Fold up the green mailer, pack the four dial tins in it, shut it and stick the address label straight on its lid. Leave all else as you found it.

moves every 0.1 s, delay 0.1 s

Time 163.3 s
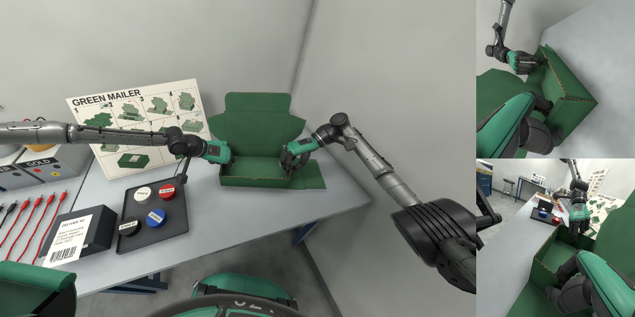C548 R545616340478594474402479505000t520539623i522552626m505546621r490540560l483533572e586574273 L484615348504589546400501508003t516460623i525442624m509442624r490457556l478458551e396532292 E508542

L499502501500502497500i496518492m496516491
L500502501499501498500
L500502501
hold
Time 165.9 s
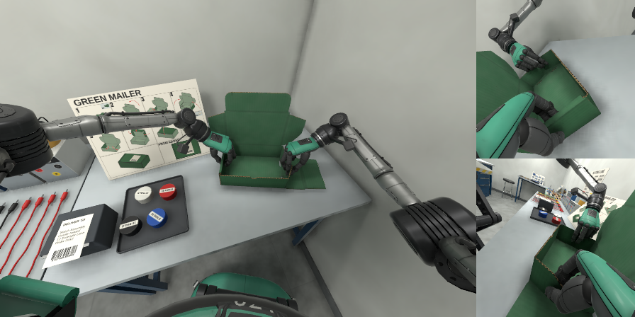C548 R545616341479594474402479505000t520538623i522552626m505545621r490540560l483533572e585574275 L485617350504600504400504509003t514464624i524446623m505446622r490457553l478458551e406540300 E508542

L499520503495499506500
L500520503495499507500
L500519503495499505500
L499519503
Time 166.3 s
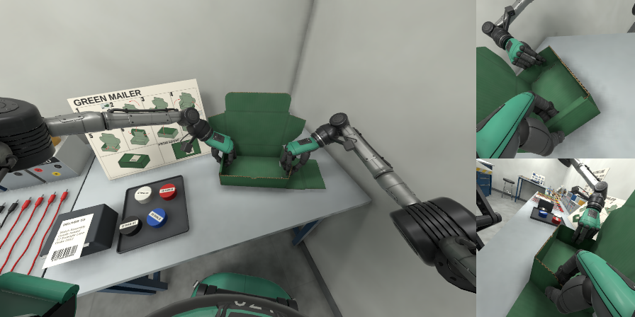C548 R545616341479594474402479505000t520538623i522552626m505545621r490540560l483533572e585574275 L485617350497600504400497508003t515464624i524446623m505446621r490457553l478458551e408538301 E508542

L498519503496500501500
hold
hold
L499507503499500498500t504469485i497508496m501507497
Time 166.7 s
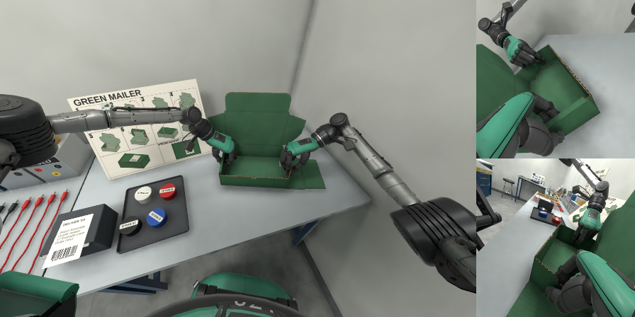C548 R545616341479594474402479505000t520538623i522552626m505545621r490540560l483533572e585574274 L485617350495600503400495508003t515464624i524446623m505446621r490457553l478458551e409538302 E508542

L498511502499499496500t503476490i498505498m501503499
L498510502499499494500t502481493i499504499m501502500
L498507502499500494500t502483494i500502499m500501500
L498505502499500494500t502486495i500502499m500500501
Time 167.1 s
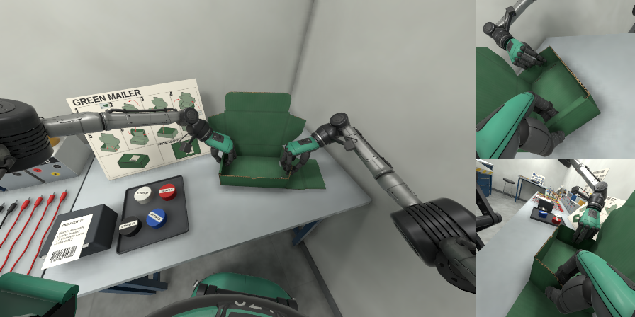C548 R545616340479594474402479505000t520538623i522552626m505545621r490540560l483533572e585574274 L485617350500600504400500508004t515464624i523445624m506445622r490456555l478458551e406539300 E508542

L498502502500500493500t501487496i499501499
L498500501500499493500t501489497i499501500m500499500
L499497501500499493500t501490497
Lt501491497i500501500m500501499
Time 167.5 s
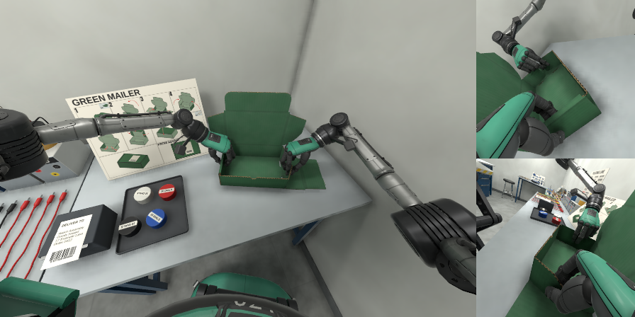C548 R545616340478594474402479505000t520539623i522552626m505545621r490540560l483533572e586574273 L485616350508599506401508509006t515464624i523443624m506443624r490456556l478458551e403541297 E508542

L500500501500500498500t500493498i500502499
hold
Li500503499m500503499
Lt501489497i499505499m500504499r500501500
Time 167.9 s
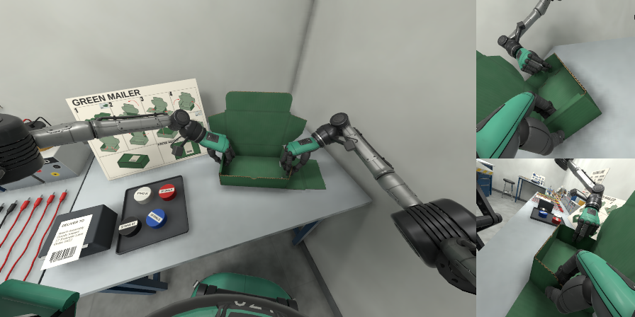C548 R545616340478594474402479505000t520538623i522552626m505545621r490540560l483533572e586574273 L485615349512599506401512509006t515464624i523442624m506442624r490456556l478458551e402542296 E508542

L500505501495499500500t503477491i498510497m499510496r500501501l501501501
L500510499492499500500t505465482i497517493m499515492
L500511499t505464481i497517492m499516491l500500501
L500514499496500500500t506462480i498517492m500516491r500500501l500499500
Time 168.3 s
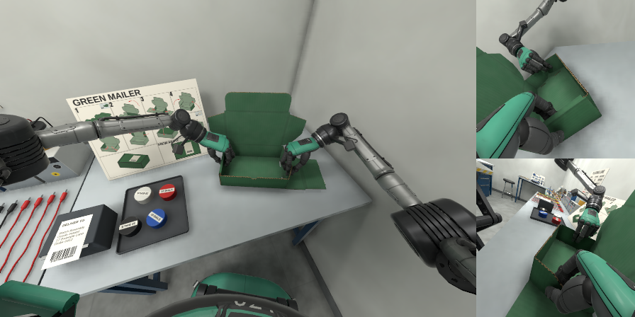C548 R545616340478594474402479505000t520538623i522552626m505545621r490540560l483533572e586574273 L485616349513599502401512507003t514463624i522445624m505444623r490457555l478459551e403543297 E508542

L500517499
L500519499t506461479m502514493r500500501
L500520499i495514493
L500521499
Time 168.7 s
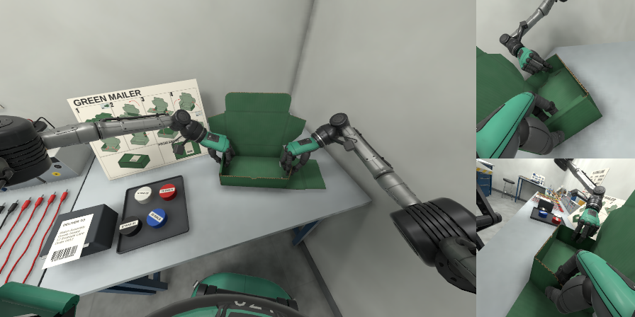C548 R545616340479594474402479505000t520538623i522552626m505545621r490540560l483533572e585574274 L485616350513599502401513507003t514464624i526446624m505445623r490456555l478458551e403544297 E508542

hold
hold
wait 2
L501521499496500504500
L502521499496500508500
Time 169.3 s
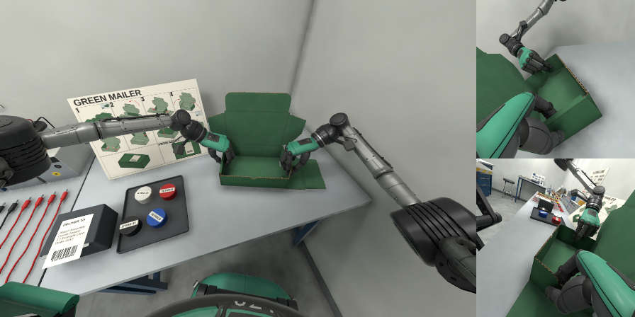C548 R545616340479594474402479505000t520538623i522552626m505545621r490540560l483533572e585574274 L485616350513599502401513507003t514464624i523446624m509445623r490456555l478458551e403544298 E508542

L502521499496500510500
L502520499496500510500
L501520499496500507500
hold
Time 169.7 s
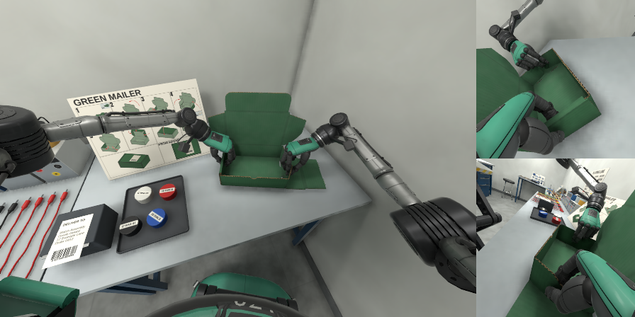C548 R545616340479594474402479505000t520538623i522552626m505545621r490540560l483533572e585574274 L485617350501600502400501507003t515464624i523446623m509446623r490456555l478458551e406540300 E508542

hold
L500506501500500498500t505463481i498513495m496511495r500500501
L499508500500501497500t504470487i499509497m497507497l500500499
L499507500500501496500t503477491i499506498m498505498
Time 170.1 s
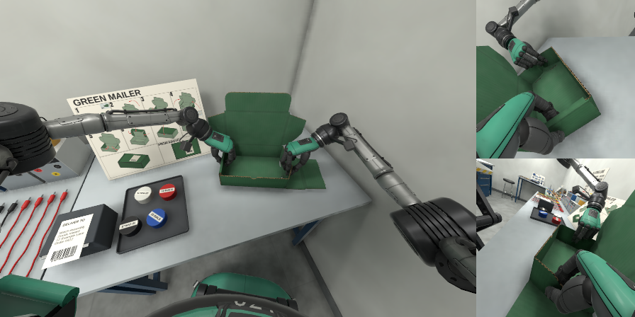C548 R545616340479594474402479505000t520538623i522552626m505545621r490540560l483533572e585574274 L485616350500600502400500506003t514463624i523446624m508445623r490456556l478458551e406540300 E508542

L499503500500501496500t503481493i499504498m500503498
L500502500500500497500t502484495i499504499m499503499l501500500
Lt502487496i499503499m499503499
Lt502489496m500503499
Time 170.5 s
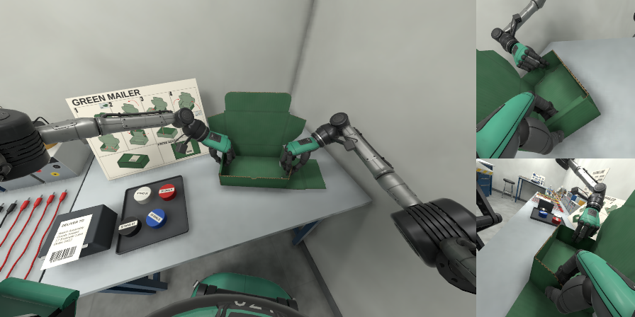C548 R545616340479594474402479505000t520538623i522552626m505545621r490540560l483533572e586574273 L485616349505600503400505507004t514463624i523444624m506444624r490456556l477458550e404541297 E508542

Lt502490497m500503499
Lt502491497i500503499m500502499
R500512500499502499500
R499514501503505499500 Lt502491497i500502499
R499516502504506499500
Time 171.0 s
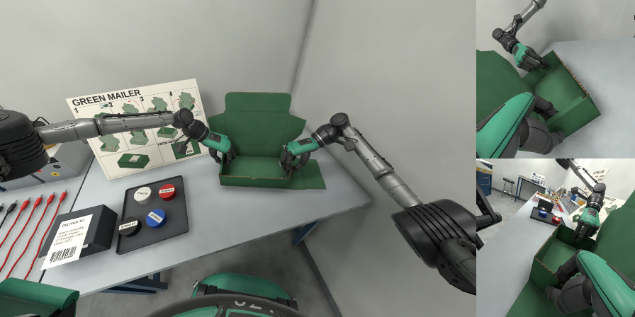C548 R545616340479595476402479505000t520538623i522552626m505546621r490540560l484533572e586575272 L485616349506600503400506507005t514464624i523444625m506443624r490456556l478458551e404541297 E508542

R498516502504506499500 Lt502492498r500501500
R498515501502504499500 Ll500500501
Lr500501501
Lm500501500
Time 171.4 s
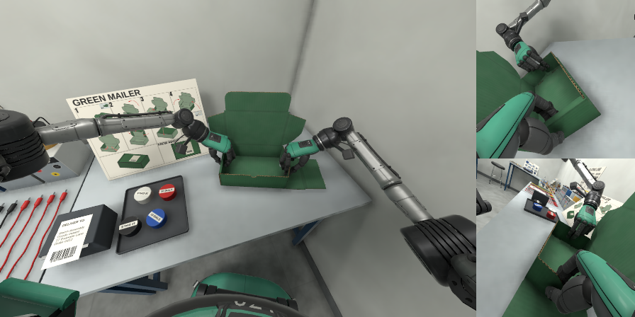C548 R544617341478597487403479510000t519539623i522551626m505548623r490540560l484533571e589578267 L485616349506600503400506507006t514464624i523444624m506443624r490457556l478458551e403541298 E508542

hold
hold
L500506501498501500500t503488496i499504499m500504498l501501501
L499511500496501500500t503484494i499506498m500506497l501500500
L498515500496500501500
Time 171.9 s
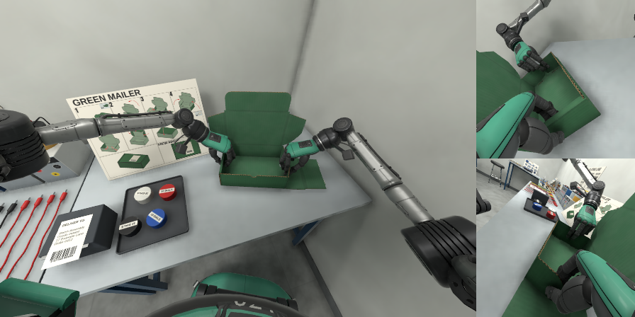C548 R544618341478597487403479510000t519539623i522551626m505548623r490540560l484533571e589578267 L485616349506600503400506508005t514464625i523444624m506443624r490457556l478458552e404542298 E508542

L498517500496500501500r500500501
R500514501 L498518500t503483494m499504498r500500501
L498519500m499504499
L498519500497500501500r500500501
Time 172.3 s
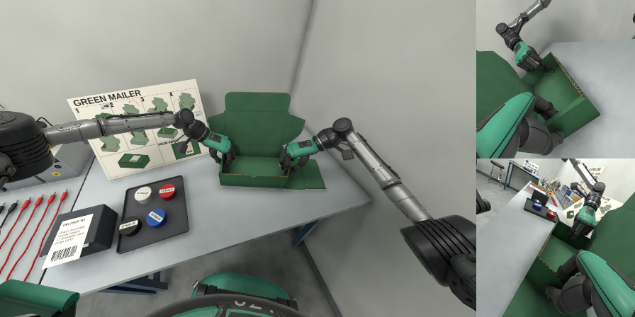C548 R544618342478597487403479511000t519539623i522551626m505548623r490540560l483533571e589578268 L485617350506600502400506508005t514464624i523445624m506444623r490456555l478458551e404543299 E508542

L498520500497500502500
L498520500496500502500
hold
hold
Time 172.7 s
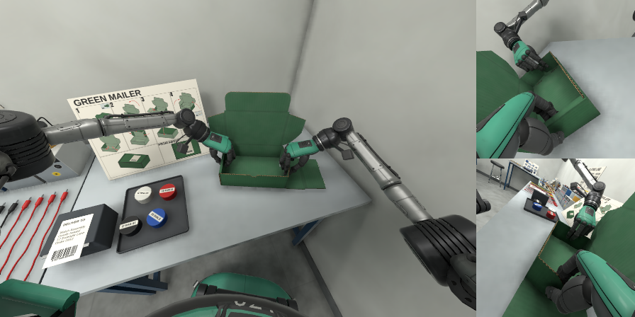C548 R544618342478597487403479511000t519539623i522551626m505548623r490540560l483533572e589578268 L485617350505600502400504508004t514464624i523445624m506444624r490456555l478458551e405542299 E508542

Lt503478492i499507498m500506497
L498520500t505466484i498513495m500511494r500501502
L498521500t506461479i497516493m499514492
Lt506460479
L498521500496499502500r500500501
L498522500496499503500
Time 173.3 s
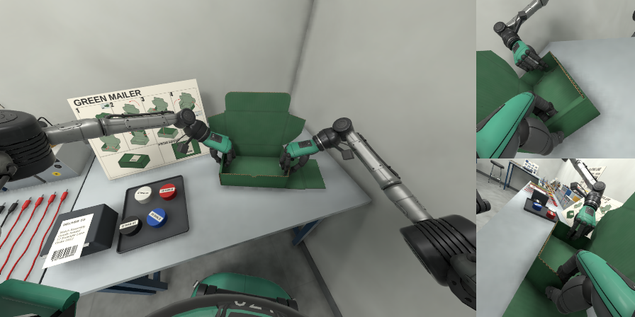C548 R544618342478597487403479511000t519539623i522551626m505548623r490540560l483533572e589578268 L485617350505600502400504508003t514464624i523446624m502446623r490457555l478458551e405542299 E508542

L498521500496500504500
L498521500497500505500
L499521500497500505500
L498521500
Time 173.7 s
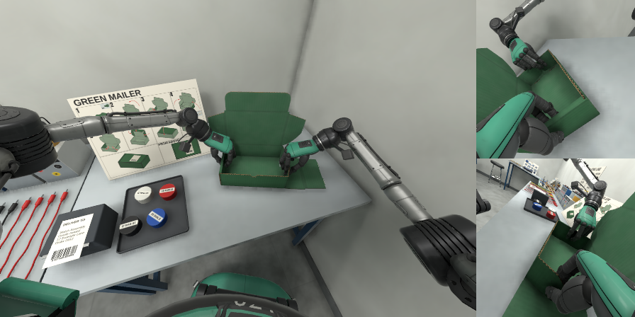C548 R544618342478597487403479511000t519539623i522551626m505548623r490540560l483533571e589578268 L485617350500600502400500508003t514464624i523446624m501446623r490457554l478458551e406541300 E508542

L498521500497499502500
hold
L497521500497500501500
hold
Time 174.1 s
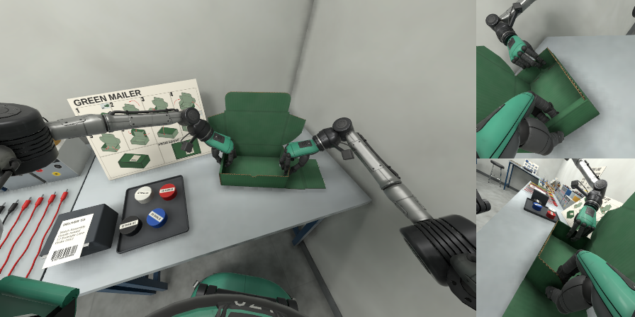C548 R544618342478597487403479511000t519539623i522551626m505548623r490540560l483533572e589578268 L485617350498600502400497508003t513464624i523446624m501446623r490457554l478458551e407540301 E508542

hold
R500511501 L497515500
R498509501 L496509500
R491508499 L490507498
R483507496 L481506496
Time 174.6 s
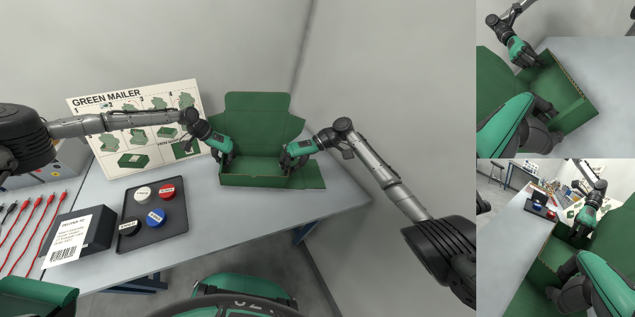C548 R544617341478597487403479511000t519539623i522551626m505548623r490540560l484533571e589578267 L484617349497600501400497508003t513463624i523445624m501445623r490456555l478458551e406540299 E508542

R475507493 L473506494
R470507491 L469506492
R469507491l499499497 L469506492e483498487
R470508491498501500500l498499495 L469506492e484497487
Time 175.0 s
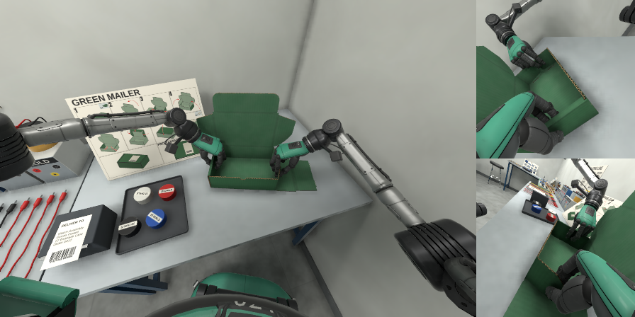C548 R533617338478597486403480511000t519539623i522551626m505548623r490540560l483533572e587580266 L474617346497600501400497508003t513463624i523445625m501445623r490456555l478458551e400540295 E508542

R471508491l498499494 L469506493
R471507491 L469506493
R470507491l501500500 L468506493
R472507492l502500505 L470506493498501501500
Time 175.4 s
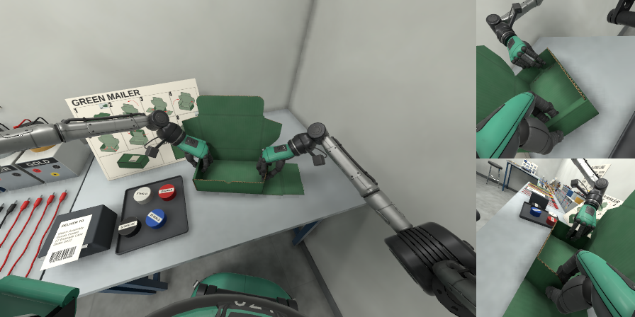C548 R521617335478596485403480512000t519539623i522551626m505548623r490540559l481532566e584583265 L462617343497600501400497508003t513463624i523445625m501444623r490456555l478458551e392539288 E508542

R482507495 L480506495
L491506498
Rl500502503 L497506500
Rl500503504
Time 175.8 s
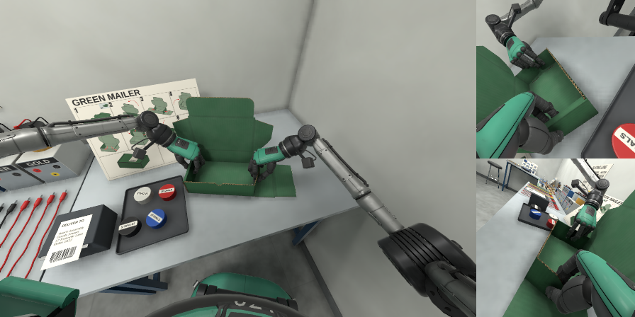C548 R515617333478597486403480511000t519539623i522551626m505548623r490540560l482531569e581585265 L456617341497600500400497509003t513463624i523445625m501445623r490456555l478458551e389539284 E508542

Rl499504504 L498506500499499500500
Rl499505505
R499507500
Rl499502504
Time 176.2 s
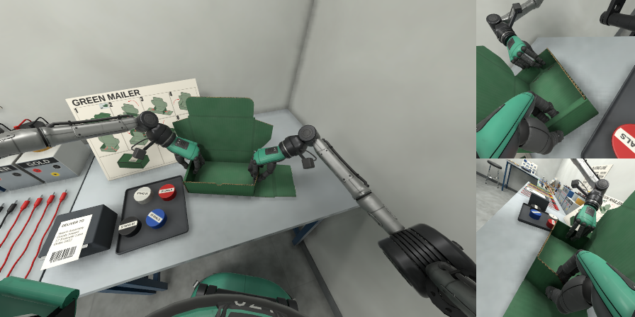C548 R515617333478597486403479512000t519539623i522551626m505548623r490540560l483534570e582585265 L456617342497600500400497508003t513463624i523445625m501445623r490456555l478458551e388539284 E508542

hold
Rt501528486i497482492m500489492l500498500
R500506501t500512495i499492497m500495497l500499500 L498506500499500501500
R500505501t500499500i501500500m499500500r501500500l500501500 L498507500499500502500
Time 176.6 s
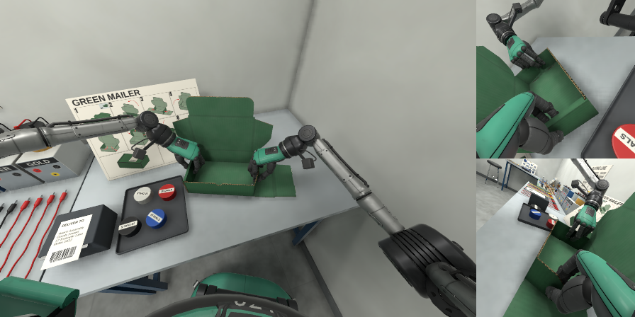C548 R515617333478597486403479512000t519539623i521552626m505548623r490540560l482533570e582585265 L456617341497600500400497509003t513463624i523445625m501445623r490456555l478458551e388539284 E508542

Ri501501500m500501500 L498507500499500503500t507462479i497517491l500500499
R499504501t500499500i499502500m500502500 L498508500499500503500
Rt500499500i499502500m500502500l499501501
R500503502t499496500i500509501m500507500r500500501l498501499
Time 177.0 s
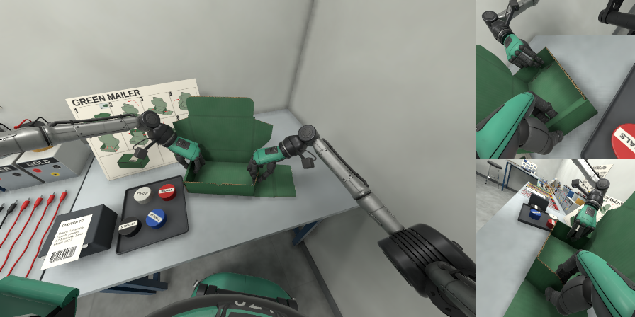C548 R515617333478597486403480512001t519536623i522554626m505550624r491540561l483534569e581585265 L456617341494600501401494509003t513463624i520444624m501444623r490457555l478458551e389539285 E508542

R500502502t497488501i500513499m501513501r500500502l497503495
R500499502t497484501i501517500m501518502r500499503l496504492
R500482502t497488501i501511499m501515502
R501460501t498495501r500500502l499502495
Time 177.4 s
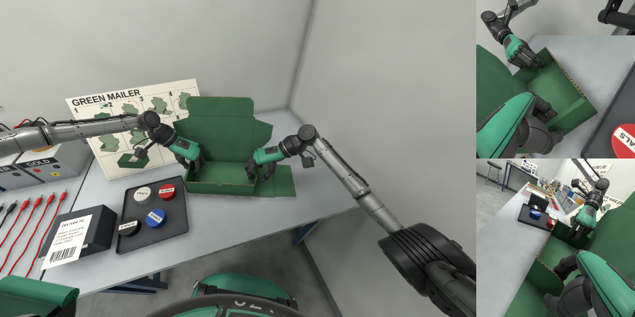C548 R515616333478596485403480512028t517524624i522568626m505565625r491540563l479537563e581584265 L456617341494600500401494509003t513463624i520444624m501444623r490457555l478458551e389538285 E508542

R513460499505500502500t499500500i501501499r500500502l500501498
R527474498511501504500m501501500r499500502l501501499
R538489497514501506500r499500502e530502472 L498507501499499499500
R543500496515501508500 L497507501499499497500
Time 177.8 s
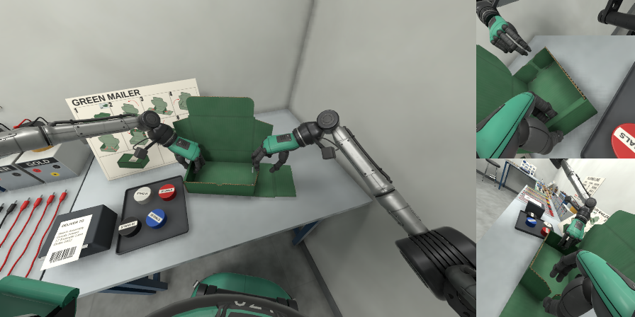C548 R523602333474597496404475510034t516522624i524571625m506571626r491540565l478539560e588582263 L456617341494600501401494509003t513463624i520444624m501444623r490457555l478458551e389538285 E508542

R547510497512502509500 L497507501499499495500
R549518497506503509500 L497508501499499495500
R543526498502503508500 L497508501499499495500
R532531499500502507500 L498508501498499495500
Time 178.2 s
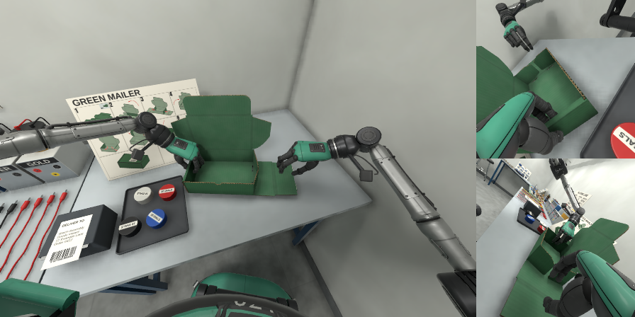C548 R543606331463592512408461509034t516522624i524571625m507571626r490540566l479539560e598584249 L456617341501600500400501509003t513463624i520445624m501445623r490456555l478458551e388540284 E508542

R517534500500501504500 L499508501498499496500
R505534501500501502500 Lt506462480i500517493
R500523501
hold
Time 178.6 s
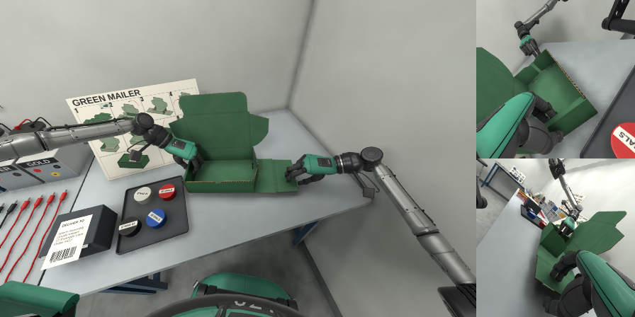C548 R549620331457589513411456511034t516522624i524571625m507571626r490540566l479539560e597587244 L456617341505600500401505509003t513463624i521445624m501445623r490456555l478458551e387540283 E508542

hold
R499502501
Rt499498501 L500501501500500500500
hold
hold
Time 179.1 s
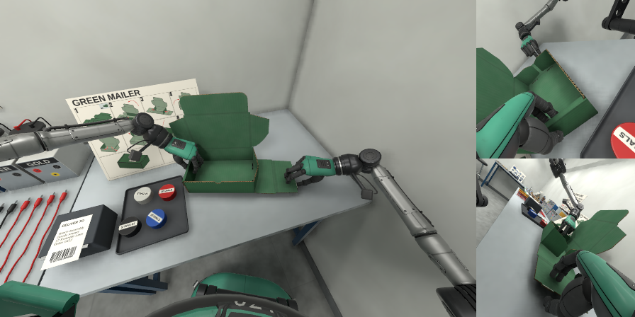C548 R549620331457590513411456511032t516524624i524571625m507571626r490540566l479539560e597588244 L456617341505600500400504509003t513463624i522444625m501445623r490456555l478458551e387540282 E508542

hold
Rt499497500 L500500500500500500500
Rt499496500
hold
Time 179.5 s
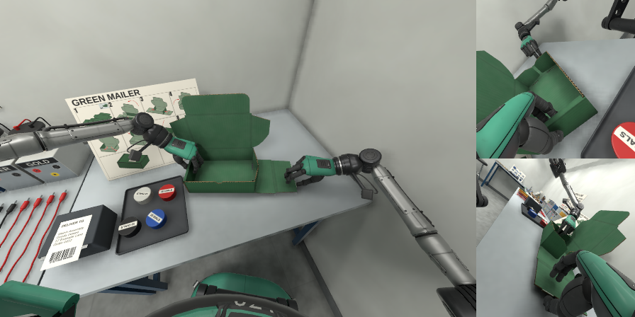C548 R549620331458590513411456511032t515524624i524571625m507571626r490540566l479539560e597588243 L456616341504600501400504509003t513462624i522444625m501445623r490456556l478458551e387540282 E508542

Rt498496501
Rt498495501
R495502503500499500500 Lt502478491i499510496m504508496
R484502506500498499500 Lt500498500i500501500m500501500
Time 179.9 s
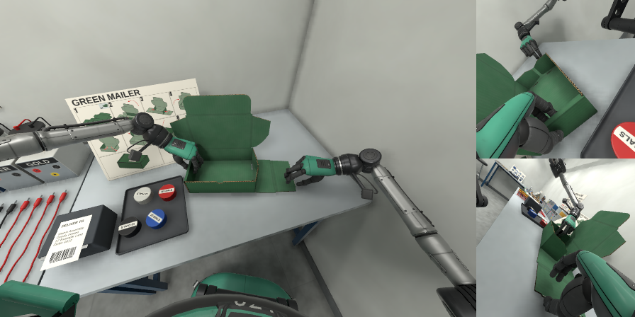C548 R549620331458590513411456511033t515523624i524571625m507571626r490540566l479539560e597588243 L456616341504600501400504509003t513462624i522444625m501445623r490456556l478458551e387540282 E508542

R480502507499497498500 L500501500t500501500i500499500m499499500
R487502504 L500503500498499499500t500501500i500498500m498499500
R494504502 L501504499t500500499i500497500m499497500
Rt500503500 L502501499499499500500t500500499i500497500m499497500
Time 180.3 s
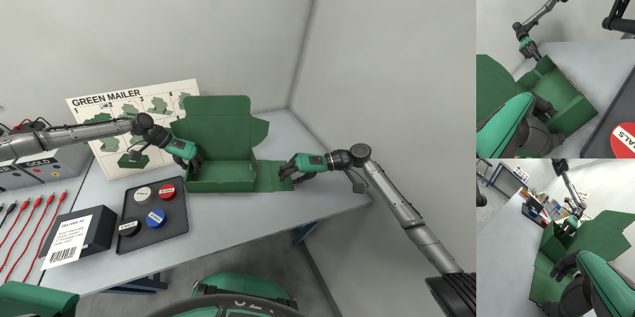C548 R544619333460591511409459508039t514517625i524571625m507571626r490540566l479539560e595588247 L456617341505600500400505508009t513467625i522442625m501444623r490457555l478458550e387540282 E508542

Rt500504500 L502499500499499501500t501507499i500492500m501490501r500503504l501502504
Rt500504500 L501497500500499501500t502513499i501487501m502484502r500502507l500501503
Rt501504499 L501488500500499501500t503513499m504486502r500501504l501502506
Rt501503499 L501472500500499501500t502510499i501493500m503493501r500501506l500501503
